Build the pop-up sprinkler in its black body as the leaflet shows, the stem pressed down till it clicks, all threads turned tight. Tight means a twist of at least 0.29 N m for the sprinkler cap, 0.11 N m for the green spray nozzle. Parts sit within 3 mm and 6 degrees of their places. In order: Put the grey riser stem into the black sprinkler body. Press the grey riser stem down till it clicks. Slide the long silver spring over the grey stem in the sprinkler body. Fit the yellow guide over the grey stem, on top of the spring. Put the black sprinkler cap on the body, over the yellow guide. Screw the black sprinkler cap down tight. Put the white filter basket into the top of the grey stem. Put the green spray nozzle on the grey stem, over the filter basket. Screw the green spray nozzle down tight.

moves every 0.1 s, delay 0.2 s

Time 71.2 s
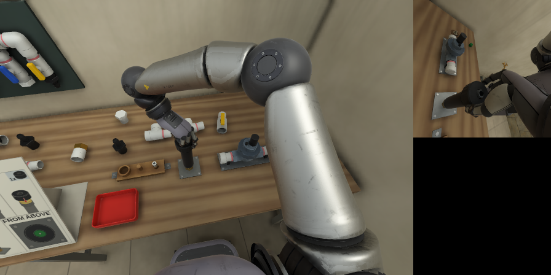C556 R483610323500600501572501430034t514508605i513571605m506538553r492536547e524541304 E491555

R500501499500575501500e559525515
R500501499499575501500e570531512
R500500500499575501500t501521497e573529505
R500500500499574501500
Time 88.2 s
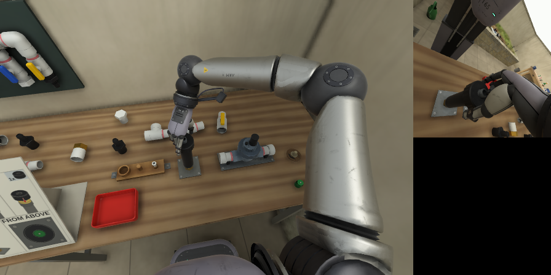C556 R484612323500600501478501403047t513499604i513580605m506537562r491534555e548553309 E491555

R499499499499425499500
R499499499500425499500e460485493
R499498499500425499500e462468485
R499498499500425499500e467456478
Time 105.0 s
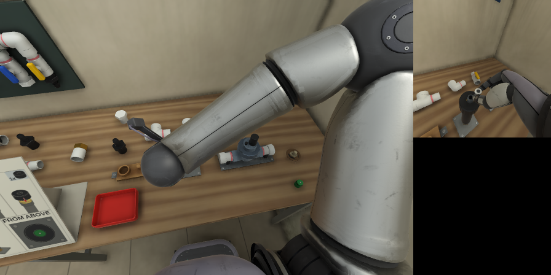C556 R486599318465582545578500562000t513532604i513550605m505538554r492536548e544525294 E491555

hold
hold
R494502505505500500500
R488505510509500500500
R487509511509500500500
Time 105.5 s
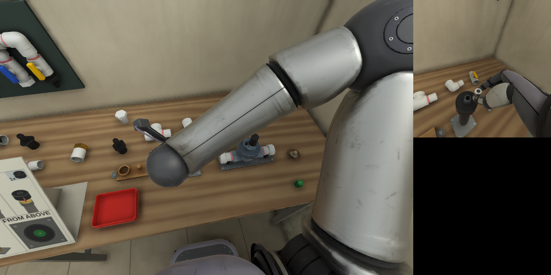C556 R487600318465582546579499561000t513532604i513550605m505538554r492536548e544525294 E491555

R490511508
R495514503
R499514501
R500511500t502507498
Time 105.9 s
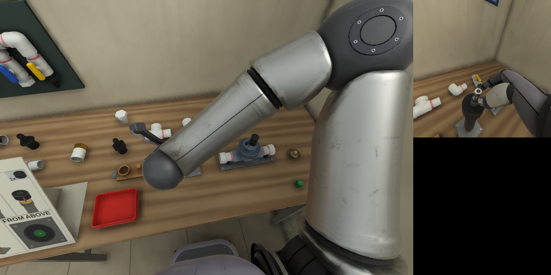C556 R484602322465578552579494561000t513532604i513550605m505538554r492536548e537527296 E491555

hold
hold
R499500499
hold
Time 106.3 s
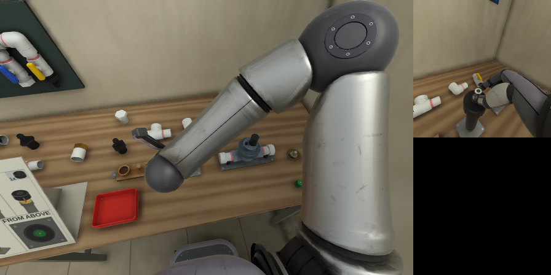C556 R484606322465578552579494561000t514532604i513551605m505538554r492536548e536528297 E491555

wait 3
R499499500
hold
hold
Rt500503499i500497499
R499499499t499500500i500499500
Rt500498500i500501500
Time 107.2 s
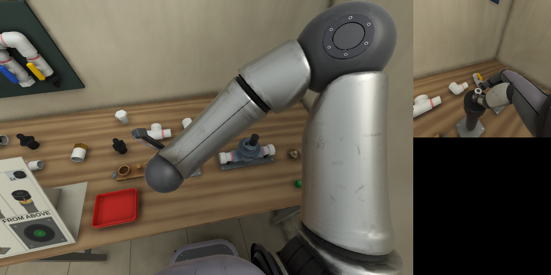C556 R483606322465578552579494561000t514532604i513551605m505538554r492536548e535528297 E491555

Rt500497500i500503500
Rt501496500i500504500
Rt500493500i500505500m500500502r500499502
Ri500502500r500499504
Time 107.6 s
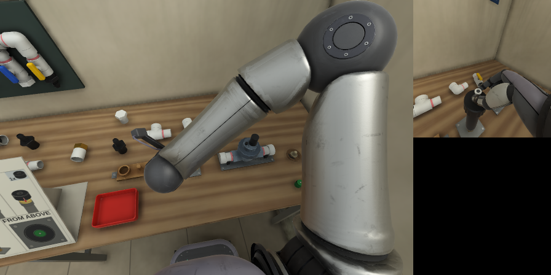C556 R483605322465578552579494561004t513529604i513554605m505538554r492536548e535528297 E491555

Rt499495500m500498504r500499505
Ri499500500m500499505r500499504
Rr500499503
R500497501i500501500m500501503
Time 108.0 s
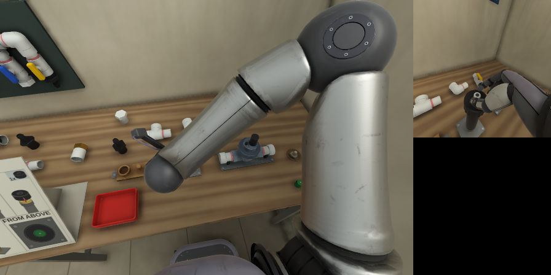C556 R483605322465578552579494561011t513523604i513556605m505536559r492534553e535528297 E491555

R502488505499502500500m500500502
R507477511497503499500t500498500i500502500
R522472519494507498500r500500501
R538473524491509498500t500498500
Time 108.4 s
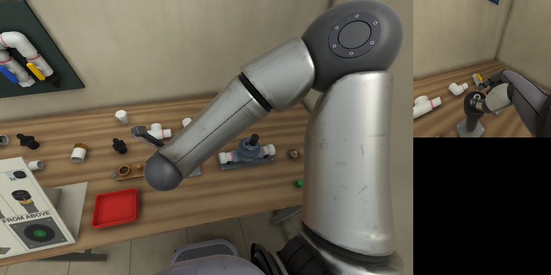C556 R484603323466578552580495560012t513522604i513557605m506536562r492533555e538527296 E491555

R554482522490512498500
R563492516489512498500t500498500i500502500
R568502508488513498500e561512486
R569508503488513497500t500498500i500502500
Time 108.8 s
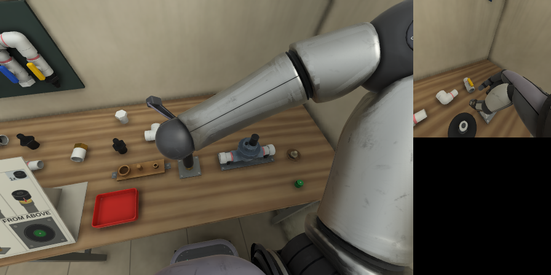C556 R499596330473584547586498551015t513520604i513559605m506536562r492533556e555525292 E491555

R569513499488513497500
R568517496488513497500t500498500i500502500
R567520492488513497500
R566522490488513497500t500498500i500502500
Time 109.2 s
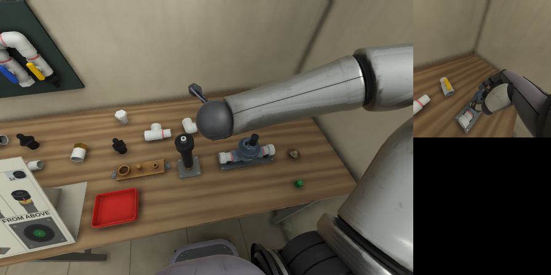C556 R521600330482590539592502539018t512518604i513561605m506536562r492533556e573531287 E491555

R565523488488513497500
R564525486488513497500t500498500i500502500
R563527485488514497500e544540472
R562529483488514497500t500498500i500502500e542546470
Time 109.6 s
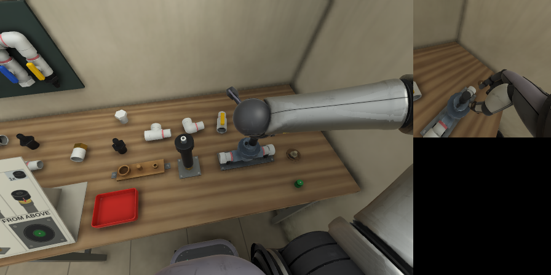C556 R542607327489595529597504525021t512516604i513563605m506536562r492533556e588539279 E491555

R561531480488513497500e538552467
R558532478488513497500t501498500i500502500e534560465
R550531478489511497500e528572466
R541529478491510498500
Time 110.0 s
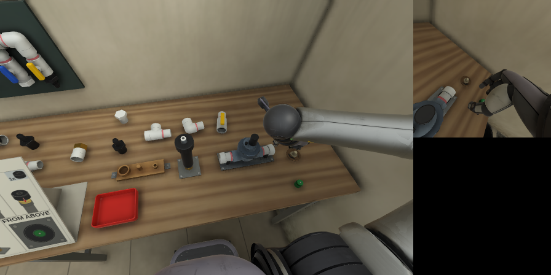C556 R563617321495598517599504510024t512514604i513565605m506536562r492533556e600555268 E491555

R535529478491510498500t500498500i500501500e512572468
R533533472491511497500e507554466
R532537468490511497500e504534466
R524540473492509497500
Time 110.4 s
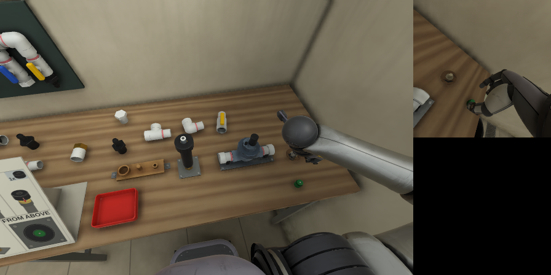C556 R575626314497600507600503499026t513513604i513566605m506536562r492533556e605578258 E491555

R515538483
R506528492
hold
hold
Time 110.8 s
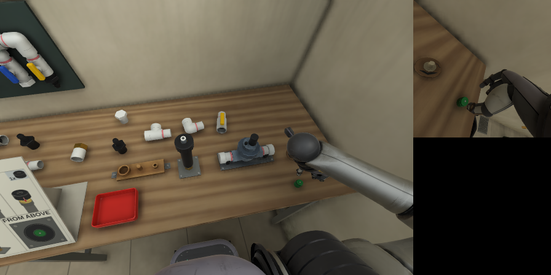C556 R581638307500600501600500491027t513512604i513566605m506536562r492533556e606582253 E491555

hold
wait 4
R498499501
hold
hold
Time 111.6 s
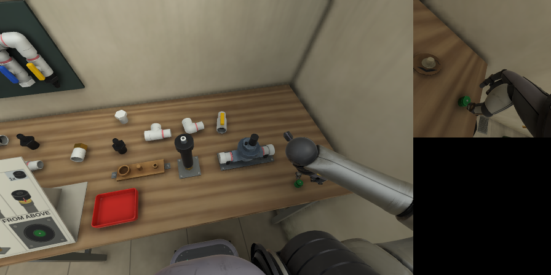C556 R582640306500600500600500491027t513512604i513566605m506536562r492533556e606582253 E491555

hold
hold
R497508499t500501500i500499500
R496517498i500500501
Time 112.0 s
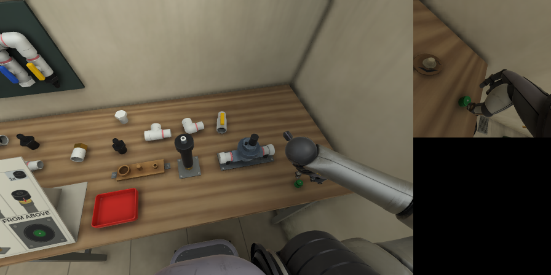C556 R581640306500600500600500491027t513512604i513566605m506536562r492533556e606582253 E491555

R495524497t500505500i500496500r500500499
R495526497t500503500i500497500r500501500
R496524498t500504500i500496500
R497520499t500507499i501493499m500500498r500500498
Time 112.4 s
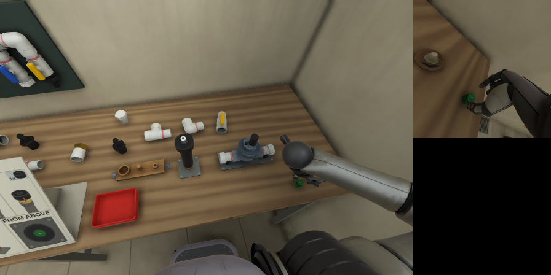C556 R580646306500600500600500491022t513515604i513564605m506536562r492534555e606578257 E491555

R498514499t500504500i500495500m500500501r499500500
Rt500503500i500496500
R499503500t500502501i500497501r500500501
Rt500503500i500496500
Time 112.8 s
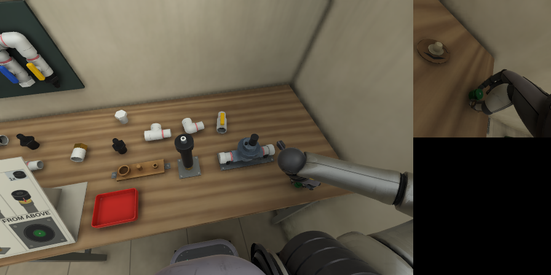C556 R580652305500600500600500491015t513520604i513558605m506536562r491534555e605575261 E491555

Rt500504500i500495500
R499500500t500505500i500494500
Rt500503499i500496499m500500499
Rt500507498i501492497m500500498r500500498
